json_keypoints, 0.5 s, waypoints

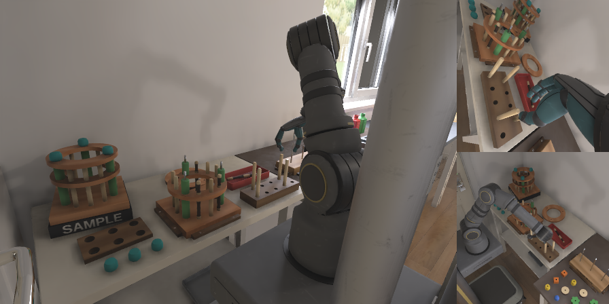R 369 -271 171, 0 0 -100, 83 56 0, 30, tips 13 18 104, 20 61 105, 5 60 105. Base. Camera -122 392 442, 73 -60 -34, -62 -78 3
{"arm": {"points": [369.1, -270.9, 290.7, 348.1, -284.6, 170.7, 389.5, -256.7, 170.7], "thumb": [12.7, 18.1, 104.3], "index": [19.6, 60.9, 105.5], "middle": [5.2, 60.3, 105.5]}, "base": [0.0, 0.0, 0.000]}

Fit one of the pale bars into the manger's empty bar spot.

{"arm": {"points": [368.5, -272.7, 245.6, 352.6, -284.5, 125.6, 385.2, -262.6, 125.6], "thumb": [12.8, 24.7, 103.8], "index": [19.6, 54.7, 105.5], "middle": [5.2, 54.0, 105.5]}, "base": [-0.1, 0.0, 0.000]}
